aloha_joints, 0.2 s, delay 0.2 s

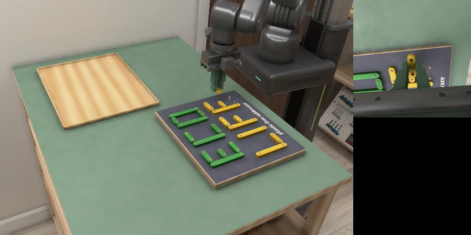R joints -37 33 104 -1 43 123, 424 189 67, 1 -1 -100, -100 -8 -1, 13. Torso joints 470. Base. Camera 932 1029 654, -33 -74 -59, -92 39 3
[-0.644, 0.578, 1.815, -0.017, 0.743, 2.151, 0.12, 0.470, 0.000, 0.000, 0.000]

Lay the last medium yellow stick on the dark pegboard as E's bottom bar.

[-0.769, 0.581, 1.866, -0.003, 0.694, 2.252, 0.00, 0.470, 0.000, 0.000, 0.000]
